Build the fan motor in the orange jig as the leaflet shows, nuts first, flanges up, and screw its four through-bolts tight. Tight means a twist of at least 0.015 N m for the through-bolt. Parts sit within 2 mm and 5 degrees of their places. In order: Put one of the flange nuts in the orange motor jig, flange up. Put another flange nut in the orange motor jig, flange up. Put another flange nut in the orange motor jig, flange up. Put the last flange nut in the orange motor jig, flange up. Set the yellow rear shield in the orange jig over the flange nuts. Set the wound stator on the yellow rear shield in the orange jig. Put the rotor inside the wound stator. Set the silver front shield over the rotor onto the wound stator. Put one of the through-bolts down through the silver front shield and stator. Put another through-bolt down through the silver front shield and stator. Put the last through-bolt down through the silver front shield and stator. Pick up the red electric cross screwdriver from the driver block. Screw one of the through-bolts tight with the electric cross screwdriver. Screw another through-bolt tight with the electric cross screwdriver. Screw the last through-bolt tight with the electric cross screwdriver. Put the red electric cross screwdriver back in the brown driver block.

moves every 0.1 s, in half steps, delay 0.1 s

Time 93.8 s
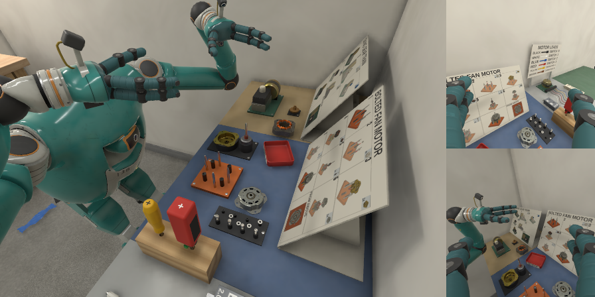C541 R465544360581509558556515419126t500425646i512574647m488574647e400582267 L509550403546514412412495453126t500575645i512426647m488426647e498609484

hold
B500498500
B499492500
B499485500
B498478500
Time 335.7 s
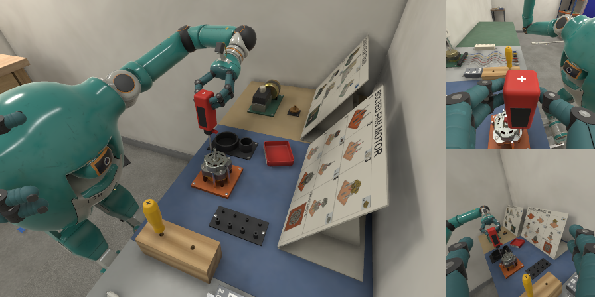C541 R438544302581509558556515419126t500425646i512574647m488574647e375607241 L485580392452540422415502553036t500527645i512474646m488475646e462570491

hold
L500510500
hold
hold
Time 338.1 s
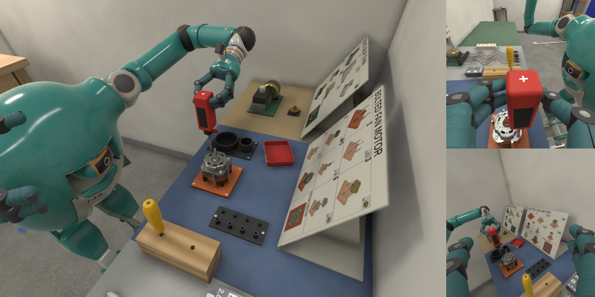C541 R438544302581509558556515419126t500425646i512574647m488574647e375607241 L485580392453540421415502552036t500529646i512476645m488477645e461569491

hold
L500514500
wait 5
Lt500464483m500521493
hold
hold
L499506502503492499500
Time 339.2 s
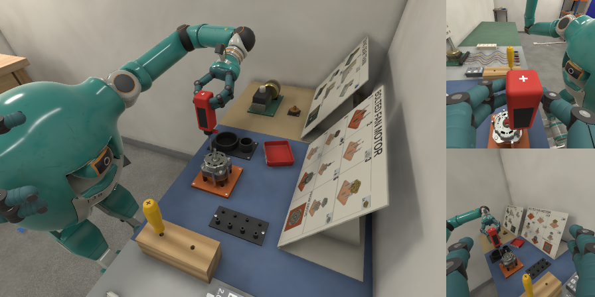C541 R438544302581509558556515419126t500425646i512574647m488574647e375607241 L485580392453540421414502552036t500529646i512476645m488477645e461569491

L498500503503480499500
L496498502501472498500
L496498502500470500500
L496496502500466500500e430442511
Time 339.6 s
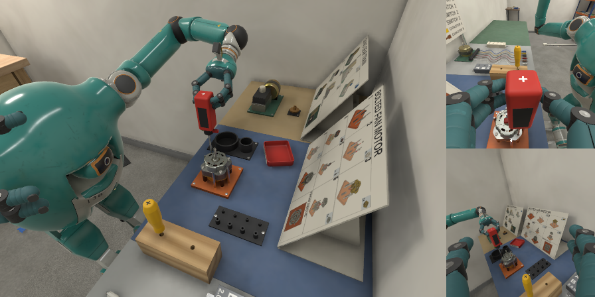C541 R438544302581509558556515419126t500425646i512574647m488574647e375607241 L485580392468541415407501536036t500528646i512475645m488476645e448556494

L496496502501466498500
L498492503501472498500e448474508
L499490502500480500500i500524492m500524491
L499492502500490500500
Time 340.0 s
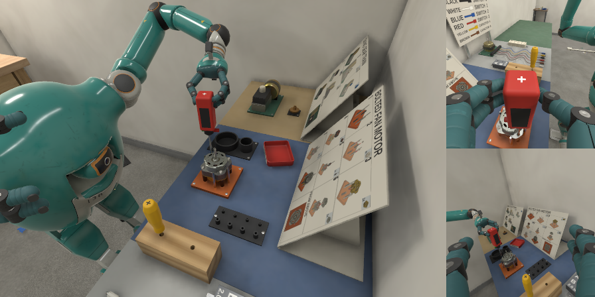C541 R438544302581509558556515419126t500425646i512574647m488574647e375607241 L485580392487541410401501515035t500527645i512474646m488474646e438550496

hold
hold
L500500500t500468485i500525491m500526491
hold
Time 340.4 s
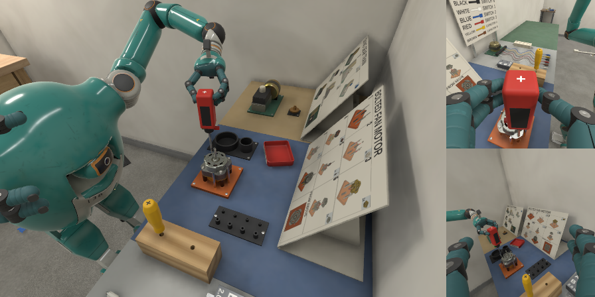C541 R438544302581509558556515419126t500425646i512574647m488574647e375607241 L485579392491541409401501511035t500526645i512474646m488474646e436549496

hold
L504480498499508502500e520516503
L512464496497516501500
L527470491498526499500
L541488483497536501500
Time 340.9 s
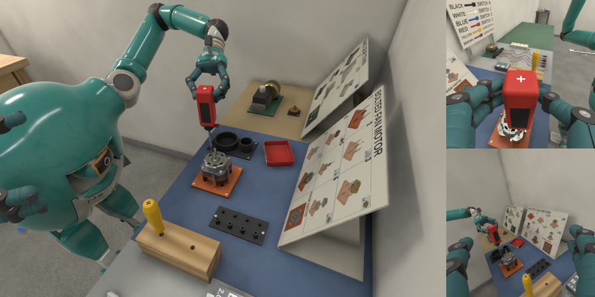C541 R438544302581509558556515419126t500425646i512574647m488574647e375607241 L485575392485540410401501517035t500526645i512474646m488474646e440552496

L550498480494538501500
L550502480496538500500
L539506482497532501500
L528512485497524501500
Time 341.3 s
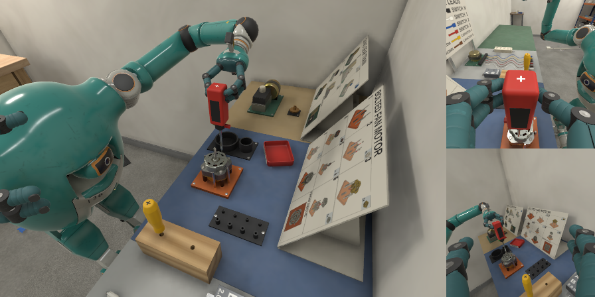C541 R438544302581509558556515419126t500425646i512574647m488574647e375607241 L495574388461538416409502542035t500526645i512474646m488474646e466572488

L514510492498512499500
L504502498
L500498500500500500500
hold
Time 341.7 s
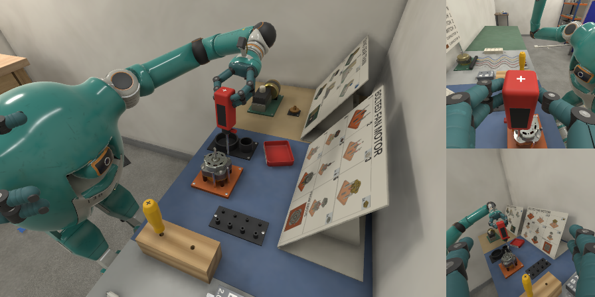C541 R438544302581509558556515419126t500425646i512574647m488574647e375607241 L498576387452537421415502552035t500526645i512474646m488474646e474578481

hold
L502506501
L503514502
L503518502
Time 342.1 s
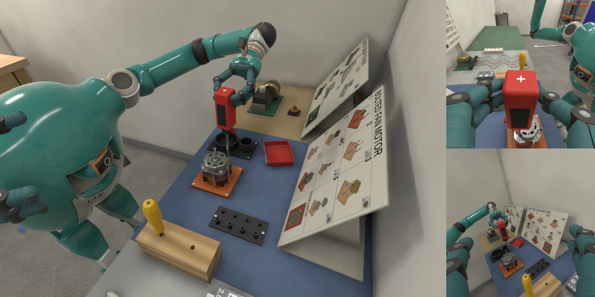C541 R438544302581509558556515419126t500425646i512574647m488574647e375607241 L499576386452537421415502552035t500526645i512474646m488474646e474579481

L502516501
L500514500
L500512500e496496502
L500512500
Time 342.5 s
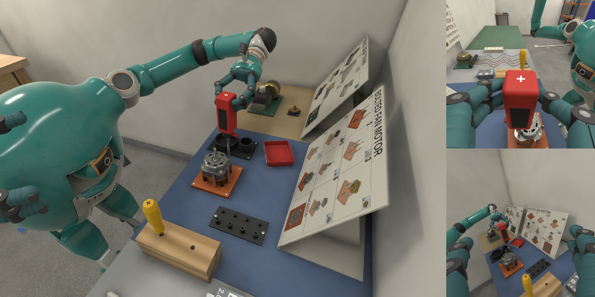C541 R438544302581509558556515419126t500425646i512574647m488574647e375607241 L499579387452537420415502552035t500526645i512474646m488474646e474579481

hold
hold
L500512500
hold
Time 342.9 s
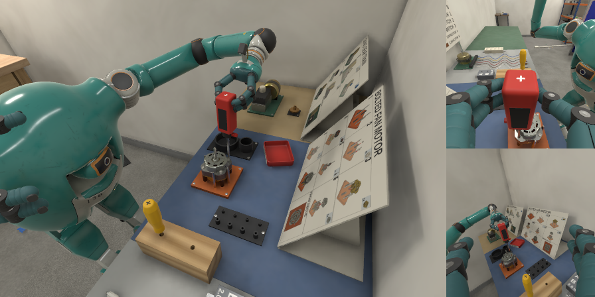C541 R438544302581509558556515419126t500425646i512574647m488574647e375607241 L499579387452537420415503552035t500526645i512473646m488474646e474579481

hold
hold
hold
hold
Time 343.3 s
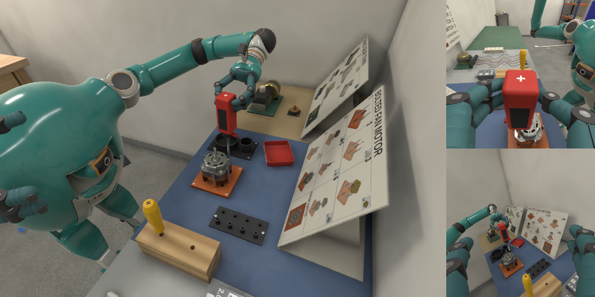C541 R438544302581509558556515419126t500425646i512574647m488574647e375607241 L499579387452537420415503552035t500526645i512473646m488474646e474579481

L500512500
hold
hold
hold
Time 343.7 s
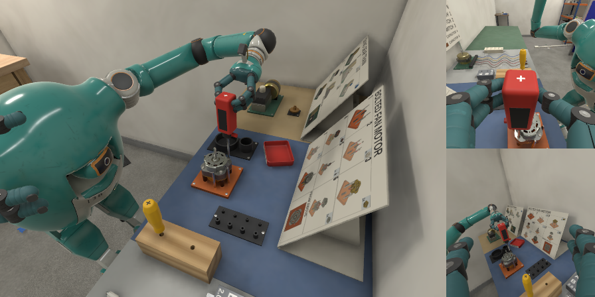C541 R438544302581509558556515419126t500425646i512574647m488574647e375607241 L499580387452537420415503552035t500526645i512473646m488474646e474579481

hold
hold
hold
L501512498
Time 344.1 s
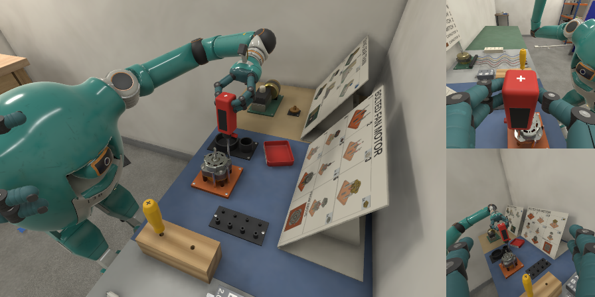C541 R438544302581509558556515419126t500425646i512574647m488574647e375607241 L499580387452537420415503552035t500526645i512473646m488474646e474579482

hold
hold
hold
hold
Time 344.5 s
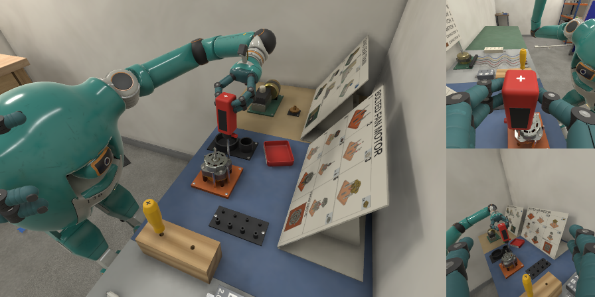C541 R438544302581509558556515419126t500425646i512574647m488574647e375607241 L499580386452537420415503552035t500526645i512473646m488474646e474579481

hold
hold
hold
hold
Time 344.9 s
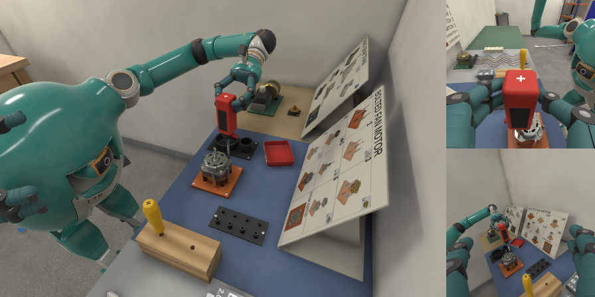C541 R438544302581509558556515419126t500425646i512574647m488574647e375607241 L499580386452537420415503552035t500526645i512473646m488474646e474579481

L500510500
hold
hold
L502510501
